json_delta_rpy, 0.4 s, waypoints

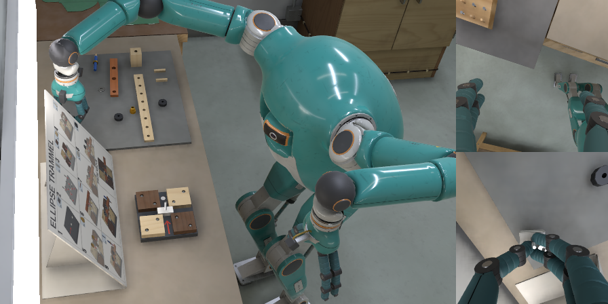R 628 -295 61, 0 0 -100, -78 62 0, 0, tips 0 -5 145, 12 8 147, -12 4 145. L 353 463 238, 0 0 -100, 0 -100 0, 126, tips 0 75 145, 12 -74 147, -12 -74 147. Base. Camera 929 986 1339, -37 -57 -73, -89 46 9

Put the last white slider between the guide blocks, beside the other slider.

{"right": {"position": {"x": -15.6, "y": 13.6, "z": 35.4}, "rotation": {"roll": 0.6, "pitch": -0.4, "yaw": -5.7}, "thumb": {"thumb_x": 0.0, "thumb_y": 7.2, "thumb_z": -3.2}, "index": {"index_x": 0.0, "index_y": -9.8, "index_z": -3.9}, "middle": {"middle_x": 0.0, "middle_y": -1.9, "middle_z": -0.8}}, "left": {"position": {"x": -0.1, "y": 0.0, "z": 0.0}}, "base": {"forward": -0.1, "left": -0.1, "turn_left": 0.0}}
